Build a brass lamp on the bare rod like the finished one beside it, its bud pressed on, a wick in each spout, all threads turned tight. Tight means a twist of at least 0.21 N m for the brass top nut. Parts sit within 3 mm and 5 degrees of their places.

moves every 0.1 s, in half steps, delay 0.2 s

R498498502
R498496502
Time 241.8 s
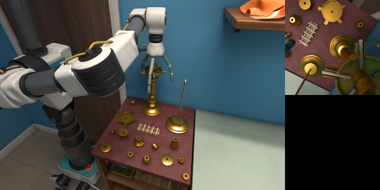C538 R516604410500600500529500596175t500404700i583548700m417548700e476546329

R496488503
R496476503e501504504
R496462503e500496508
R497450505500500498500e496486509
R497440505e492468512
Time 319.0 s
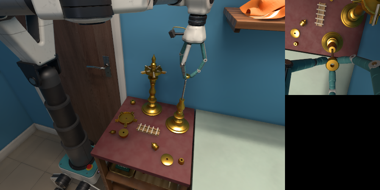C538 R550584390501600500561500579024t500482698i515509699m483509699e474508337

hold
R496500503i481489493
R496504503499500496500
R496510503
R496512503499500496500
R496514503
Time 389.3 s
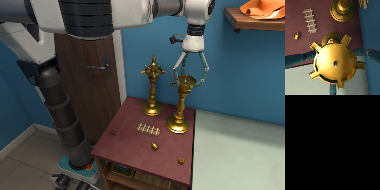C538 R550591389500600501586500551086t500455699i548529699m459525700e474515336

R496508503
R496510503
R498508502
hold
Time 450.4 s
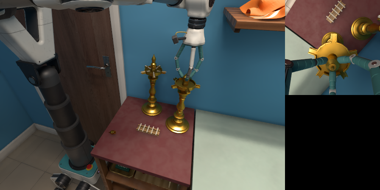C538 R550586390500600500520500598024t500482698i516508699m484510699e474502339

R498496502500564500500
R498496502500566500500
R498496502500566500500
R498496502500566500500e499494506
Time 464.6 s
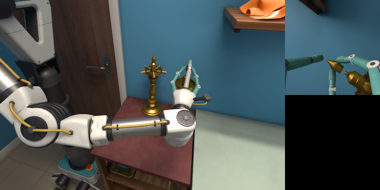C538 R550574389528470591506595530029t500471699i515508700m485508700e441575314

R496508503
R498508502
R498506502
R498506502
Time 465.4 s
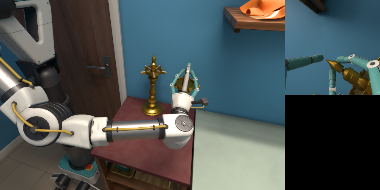C538 R550578389529468590508595531029t500471699i515508700m485508700e440576315

hold
Ri498500500m501500500
R495496497496500501500i499500500
R490490480488500502500i500501500m500501500
R481478459475500505500t500498500i501501500m500501500
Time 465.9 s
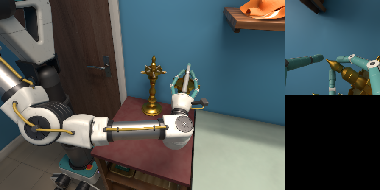C538 R550578389529468590508595531030t500471699i516508700m485508700e440576316

R468458437451500508500t500497500i501501499m499501499
R458436427427498511500t500495500i505503500m495503500
R453414441401496513500i509506499m490506499
R454402467382496515500t500499500m492505500e507306351
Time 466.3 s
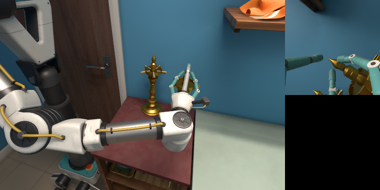C538 R548577384530479593505598520032t500469699i517509700m484509700e436574306

R468402511372496513500t500502500i504503499e553284411
R486414550366498514500t500504500i501501500e597280484
R511444580367500518500t500504500
R533478591368502524500t500503500
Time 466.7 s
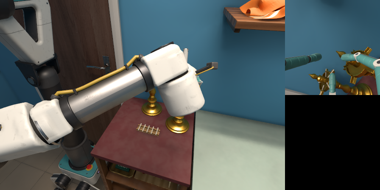C538 R541567376526535590499593465048t500467699i525514699m475514700e436548282

R548516582377504528500
R553542568389504534500
R550556551407504532500
R541558538426502528500
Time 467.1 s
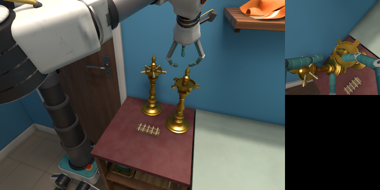C538 R544566386517587547491549413045t500471699i525514700m475514700e459518298

R525544523451502519500
R511526512
hold
R496502501496500501500
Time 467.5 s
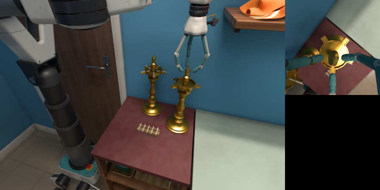C538 R550576391502600505486505401045t500471699i525514700m475514700e473508333

R496500501
hold
hold
hold
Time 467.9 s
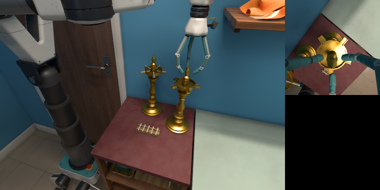C538 R551577390500600500485500401045t500471699i525514700m475514700e474508338

hold
Rt500504500i496498500m504498500
Rt500505500m505497500
Rt500505500i495497500
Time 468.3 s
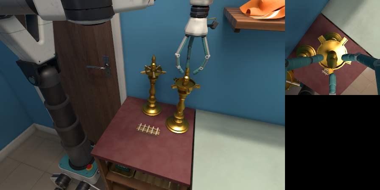C538 R551577390500600500486500401045t500471699i525514700m475514700e474508338

Rt500505500i496497500m505497500
Rt500505500i496497500m505497500
Rt500505500i495497500m505497500
Rt500505500i495498500m505497500
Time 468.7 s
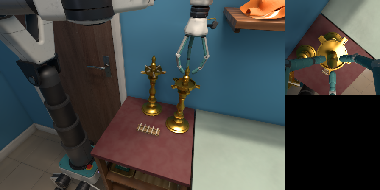C538 R551577390500600500486500401033t500477699i520511700m480511700e474508338

Rt500505500i495498500m505497500
Rt500505500i495498500m505497500
Rt500499500i496497500m501499500
Rt500508497i490494496m511493495
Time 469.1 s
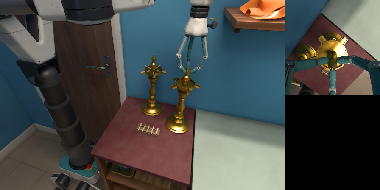C538 R551577390500600500485500401020t500483699i514508700m486508700e474508338

R498498502t500521492i475485488m527485487
Rt500526490i471483485m531482484
Rm530483485
R498500502t500523491m529482485
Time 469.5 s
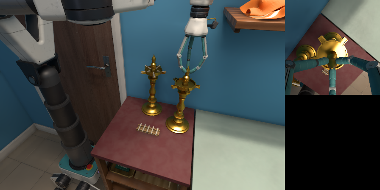C538 R551578390500600500485500401015t500485699i512507699m488507699e474508338

R498508502
R496518503
R496528503t500524491i471483485m530481485
R498538502t500527489i467480482m534479482
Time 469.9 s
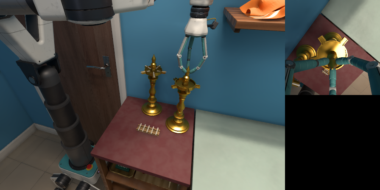C538 R551578390500600500486500401015t500486698i512507699m488507699e474508338

R498546502t500530487i463478479m538476478
R498550502t500532486i461476478m541476477e501520504
R500550502
hold
